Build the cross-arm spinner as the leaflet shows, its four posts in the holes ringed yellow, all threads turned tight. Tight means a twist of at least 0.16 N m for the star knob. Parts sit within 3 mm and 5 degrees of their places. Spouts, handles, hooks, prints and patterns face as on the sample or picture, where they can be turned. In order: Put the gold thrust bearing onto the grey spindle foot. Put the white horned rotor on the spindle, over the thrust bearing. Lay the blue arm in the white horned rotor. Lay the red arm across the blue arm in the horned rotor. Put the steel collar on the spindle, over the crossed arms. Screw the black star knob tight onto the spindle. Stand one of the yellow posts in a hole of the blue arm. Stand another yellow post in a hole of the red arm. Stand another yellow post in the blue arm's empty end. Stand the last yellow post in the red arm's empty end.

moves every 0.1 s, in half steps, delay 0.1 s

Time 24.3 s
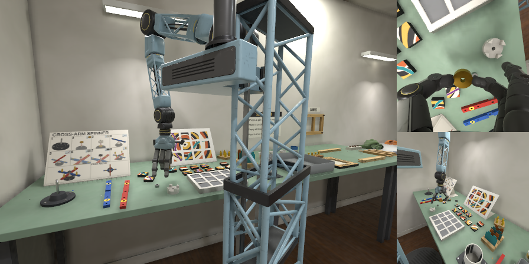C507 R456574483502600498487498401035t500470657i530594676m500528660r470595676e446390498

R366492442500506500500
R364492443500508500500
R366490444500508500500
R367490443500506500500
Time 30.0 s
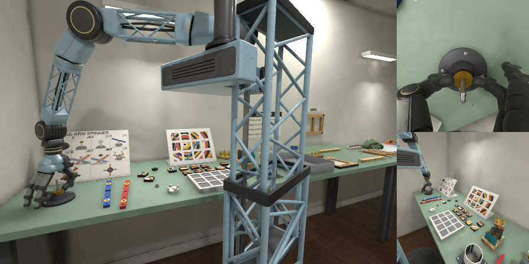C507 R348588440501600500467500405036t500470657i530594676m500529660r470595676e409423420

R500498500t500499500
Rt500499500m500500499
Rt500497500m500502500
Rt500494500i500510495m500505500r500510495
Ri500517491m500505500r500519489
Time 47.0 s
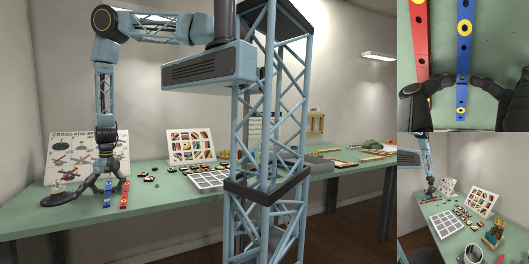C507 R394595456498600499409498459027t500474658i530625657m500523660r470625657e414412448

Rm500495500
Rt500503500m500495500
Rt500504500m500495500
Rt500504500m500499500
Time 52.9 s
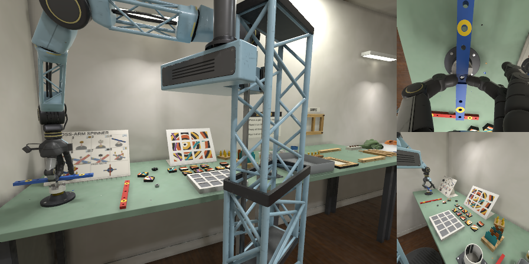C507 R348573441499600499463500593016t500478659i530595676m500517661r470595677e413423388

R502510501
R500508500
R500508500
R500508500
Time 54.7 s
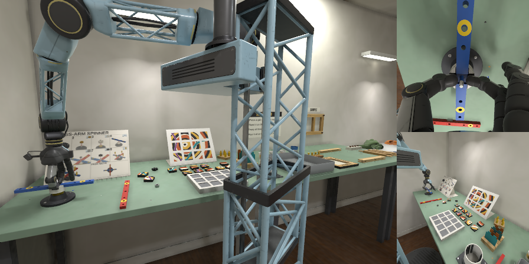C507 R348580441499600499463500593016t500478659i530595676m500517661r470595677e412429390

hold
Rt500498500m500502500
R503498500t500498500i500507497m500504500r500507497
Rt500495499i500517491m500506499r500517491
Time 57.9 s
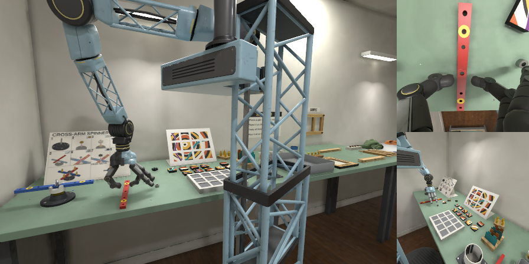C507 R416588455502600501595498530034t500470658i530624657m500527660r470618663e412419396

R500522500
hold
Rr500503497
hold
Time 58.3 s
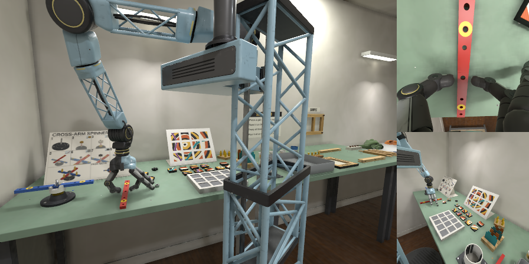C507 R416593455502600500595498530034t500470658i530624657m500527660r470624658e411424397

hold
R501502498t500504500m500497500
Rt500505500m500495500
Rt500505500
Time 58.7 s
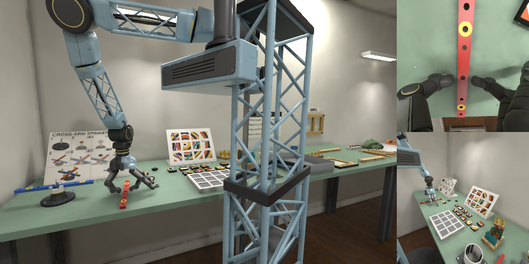C507 R416593455502600500595498530033t500471658i530624657m500527660r470625657e411424397

Rm500495500
Rt500503500m500495500
Rm500495500
Rt500503500m500495500
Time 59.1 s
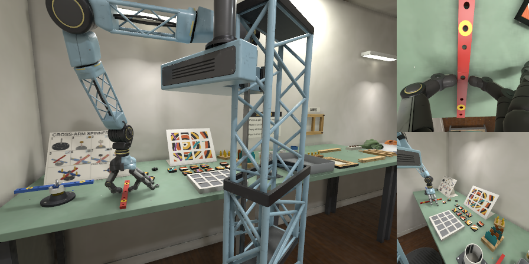C507 R416594455502600500595498530022t500475658i530624657m500521660r470625657e411424397

Rt500504500m500495500
Rt500504500m500501500
Rt500500499m500499499
Rt500503497i500497503m500492496r500497503
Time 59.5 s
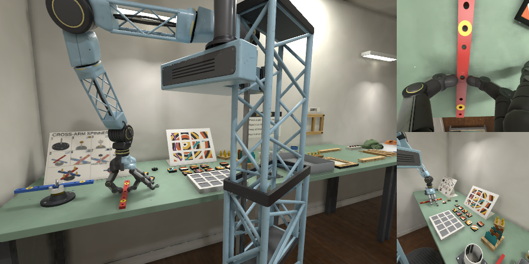C507 R416593455502600500595498530016t500478659i530624657m500518661r470625657e411424397

Rt500507495i500493506m500485492r500493506
R502496501t500511494i500493506m500481490
R502482501i500492506m500482490r500492506
R498464499t500512494i500492506m500481490r500492506
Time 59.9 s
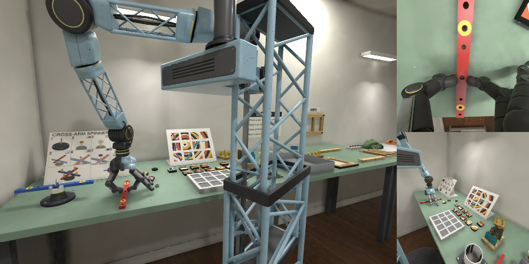C507 R416593455502600500595498530016t500478658i530618662m500517660r470619662e411424397

R485452496i500492506r500492506e508454493
R466446492500498500500i500492505r500492505e510450490
R443446489t500513493i500492505r500492505e511450489
R419446483500498500500i500492505r500492505e513454480
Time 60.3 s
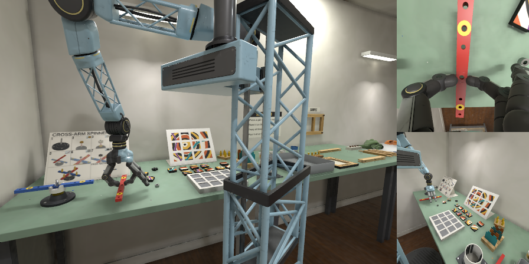C507 R412583453502600500595498531016t500477659i530609669m500516660r470609669e413416396

R403448481500498500500i500492505r500492505e514466468
R394450476500496500500i500493504r500492504e514480463
R390454476e512496459
R388462474499496502500e509510459
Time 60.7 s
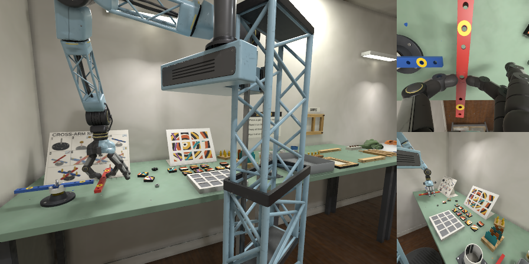C507 R392573449502600500594498533016t500477659i530600674m500516660r470599674e415408390

R386468475i500498501r500496501
R384472476500496503500
R389476477
R396480478502496501500e497532490
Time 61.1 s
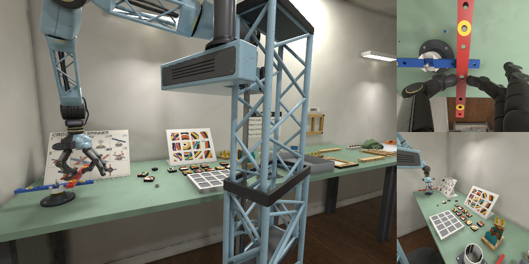C507 R368567444502600500594498535016t500477659i530598675m500516660r470594676e417412383

R412484480e495532496
R429490483499498502500e496530499
R455500490
R475510496
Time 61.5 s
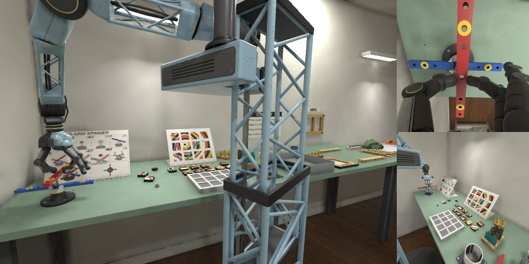C507 R351564440502600501593498536016t500477659i530598675m500516660r470594676e416419382

R490510500
hold
hold
hold
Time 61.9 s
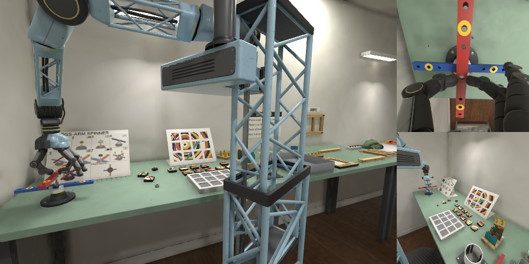C507 R349566440502600500593498536016t500477659i530598675m500516660r470594676e415422383

R500498500
R500500500
R501504498499498504500
R503508500499498507500
R503508500499500507500
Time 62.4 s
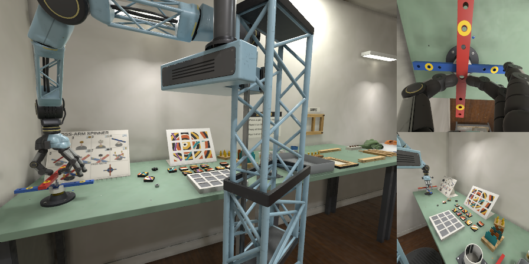C507 R349567440500600500593500537016t500477659i530598675m500516660r470594676e415421383

R501508498
R501508498
R500510500
R500508500
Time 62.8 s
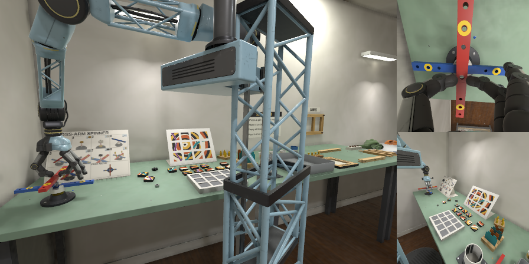C507 R349569440498600500593502537016t500478659i530598675m500516660r470594676e415421383

R500508500
R500510500
R502510501
R502510501
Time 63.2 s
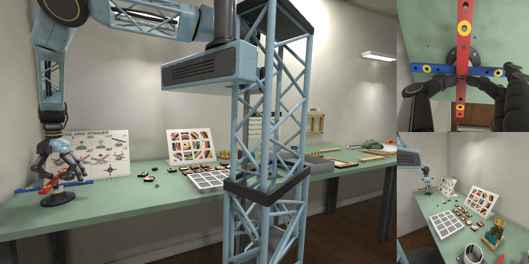C507 R349571440498600500593502537016t500478659i530598675m500516660r470594676e415423384

R500508500
R501508498
R501508498
R502510501
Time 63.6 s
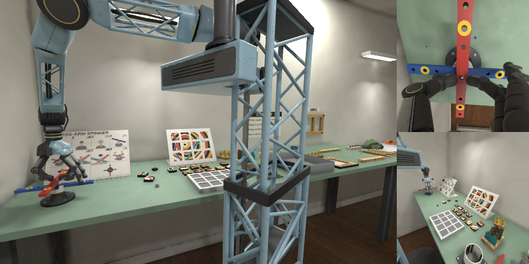C507 R349573440498600500593502537016t500478659i530598675m500516660r470594676e414424385

R502510501
R500508500
R500508500
R500508500
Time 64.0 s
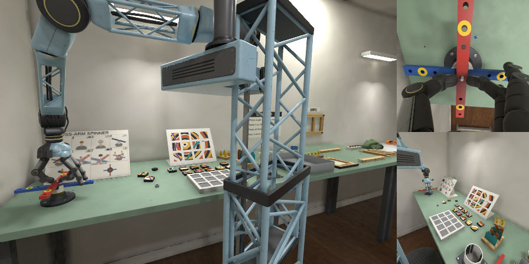C507 R349575440498600500593502537016t500478659i530598675m500517661r470594676e414426385

R500510500
R500510500
R500510500
R500508500
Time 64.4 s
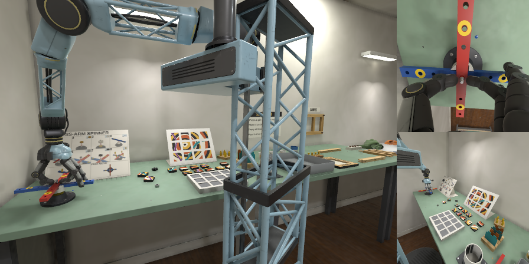C507 R349578440498600500593502537016t500478659i530598675m500517661r470594676e414428386

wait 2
Rt500509495m500486493
R502500501t500503498m500495498
Rt500499500m500500501
Rm500501500
Rt500499500m500502500
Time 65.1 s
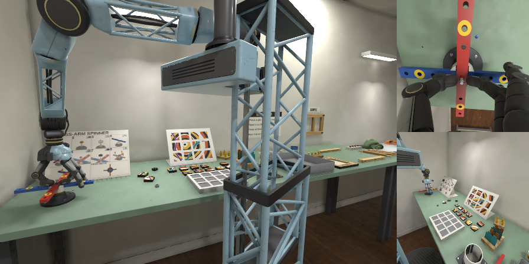C507 R349578440498600500593502537016t500477659i530598675m500517661r470594676e414428386

Rt500498500
Rt500496500i500502499m500505500r500502499
Rt500493500i500510494m500510500r500511495
Rt500493500i500516490m500513500r500516491
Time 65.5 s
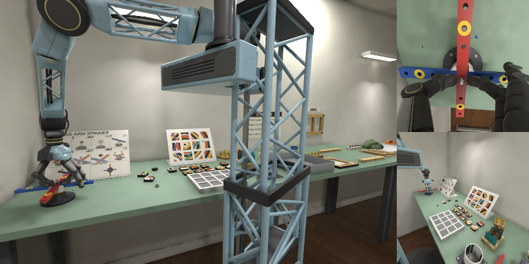C507 R349578440498600500593502537019t500476659i530598675m500518660r470594676e414428386

Rt500495499i500516490m500512499r500521488
Ri500516489r500519487
R500496500t500500499i500512491m500504500r500514490
R500476500t500501500i500508493m500497501r500508494e503484492
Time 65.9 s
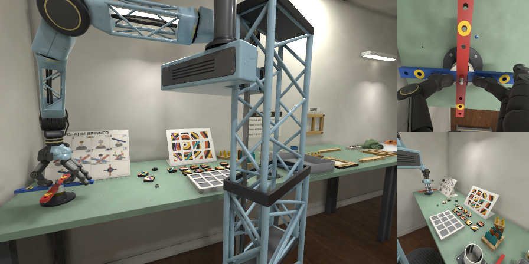C507 R349578440498600500593502537038t500470658i530616664m500531659r470616664e414428386

R503456502500498500500i500504496m500495501r500504496e506468489
R525450510500492500500i500502498e506454492
R557460518500486500500m500497500r500501499
R588480530500478500500t500501500i500503497r500505496
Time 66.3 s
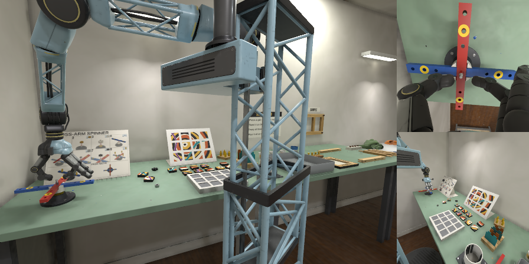C507 R351571440497600500592502539034t500470658i530620661m500528660r470621660e415422384

R613496540500472497500i500505496r500505496e502440530
R630512545501468496500e498452542
R631520546501468496500e497456553
R628524543501470496500e494466564
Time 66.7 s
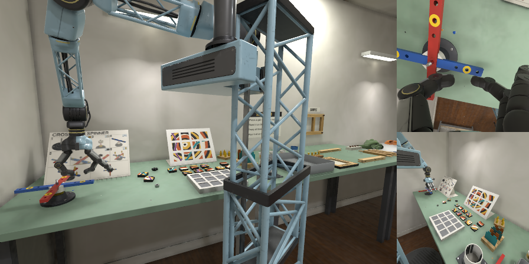C507 R372570448498600500583502556032t500471658i530622660m500527660r470624657e415409390

R621524543501472496500e494476564
R613520540501472498500e494484564
R609520536501474498500e495492559
R609520536501474496500e493516522
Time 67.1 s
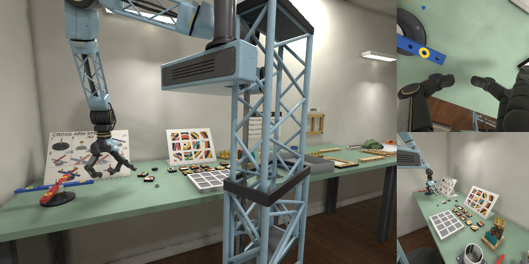C507 R397575456499600500570501572032t500471658i530623658m500527660r470623658e414403404

R612522538501472496500e491558463
R618522541502470497500e490580444
R625524541501468498500e488580466
R629522546501468498500e489580491
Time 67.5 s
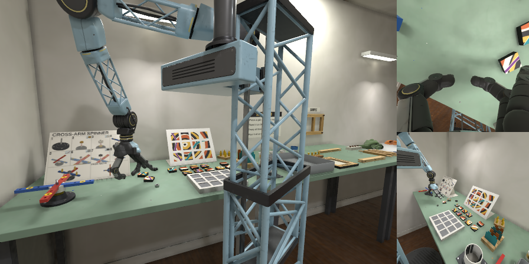C507 R420579464501600501554499584032t500471658i530623658m500527660r470623658e412412402

R619522546501472498500e489570511
R600522534503476500500e492568514
R567526521501484498500e494558508
R539528512501490498500
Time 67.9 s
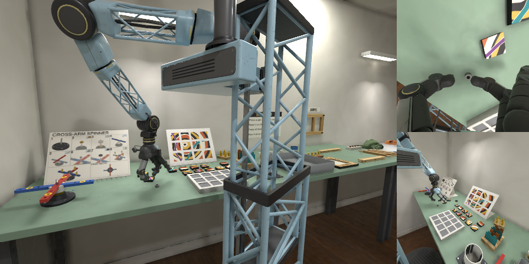C507 R444583473500600502536498593032t500471658i530623658m500527660r470623658e410427403

R514520505
hold
hold
hold
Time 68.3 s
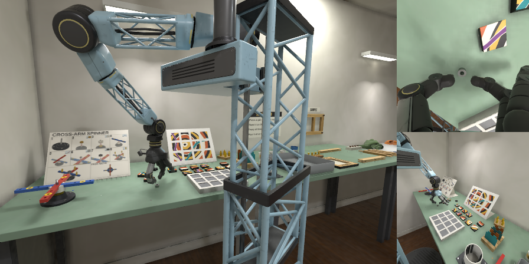C507 R449587474501600503532497595032t500471658i530623658m500527660r470623658e410434403

R501518498
R502536497
R502540497500502500500
R500530500
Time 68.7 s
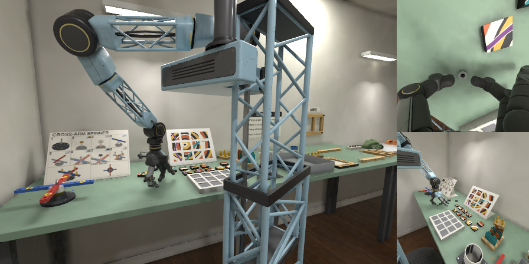C507 R449592474501600503532497595032t500471658i530623658m500527660r470623658e410437403

R502522501
R502516501
R500508500
hold
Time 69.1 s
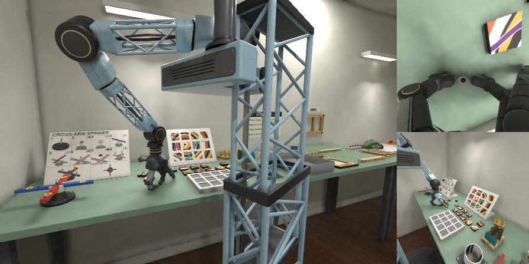C507 R449596474501600502533497594032t500471657i530623658m500527660r470623658e410442404

hold
R500504500500500500500t500502501i500501498m500497500
Rt500504501m500495500
hold
Rm500495500
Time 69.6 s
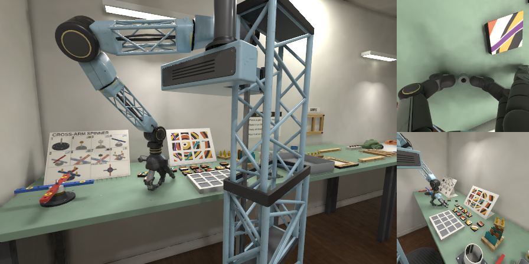C507 R449596473501600502533498594027t500473657i530620661m500524660r470623658e410442404

Rt500503501m500495500
hold
Rt500503501m500495500
Rt500503501m500495500
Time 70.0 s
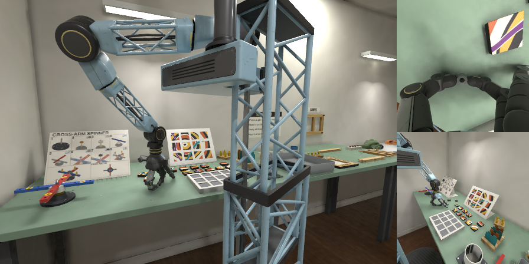C507 R449596473501600502533498594020t500476657i530619662m500519660r470623658e410442404

Rt500500501m500500501
Rt500502499i500504497m500494497r500499500
Rt500507497i500501500m500488493r500496503
Rt500511495i500496503m500483490r500493506
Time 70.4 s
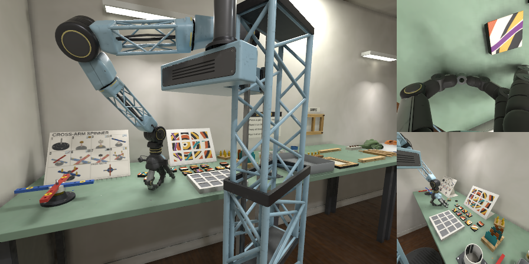C507 R449596473501600502533498594017t500476657i530620661m500516660r470621660e410442404

R502504501i500491507r500493505
R502504501t500511496i500491507m500483491r500493505
Ri500493505r500492505
Ri500493505r500492505
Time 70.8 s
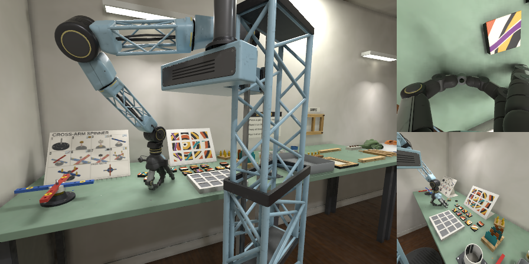C507 R449596474501600504533496594014t500478656i530615665m500515659r470615665e410442403

Rr500492505
R500492497
R500468497i500494504r500492505e499472502
R497452498i500495503r500492505
